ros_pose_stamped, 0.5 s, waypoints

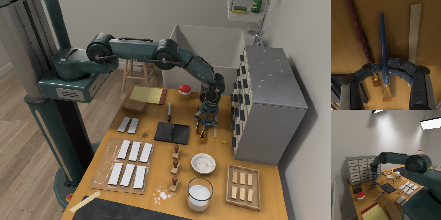R 619 43 7, -9 1 -100, 99 -5 -9, 7, tips 0 -12 108, 10 9 109, -10 10 109. Camera 580 -717 746, -14 74 -66, 98 19 0
pose: {position: {x: 0.6186, y: 0.0432, z: 0.0075}, orientation: {x: -0.724, y: -0.688, z: 0.028, w: 0.033}}
gripper: {position: 0.0069}
thumb: {thumb_x: 0.0000, thumb_y: -0.0119, thumb_z: 0.1082}
index: {index_x: 0.0097, index_y: 0.0090, index_z: 0.1091}
middle: {middle_x: -0.0097, middle_y: 0.0097, middle_z: 0.1094}

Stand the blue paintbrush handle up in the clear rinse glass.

pose: {position: {x: 0.6213, y: 0.0182, z: 0.1026}, orientation: {x: -0.756, y: -0.653, z: 0.000, w: 0.053}}
gripper: {position: 0.0000}
thumb: {thumb_x: 0.0000, thumb_y: -0.0071, thumb_z: 0.1061}
index: {index_x: 0.0097, index_y: 0.0054, index_z: 0.1074}
middle: {middle_x: -0.0097, middle_y: 0.0048, middle_z: 0.1071}
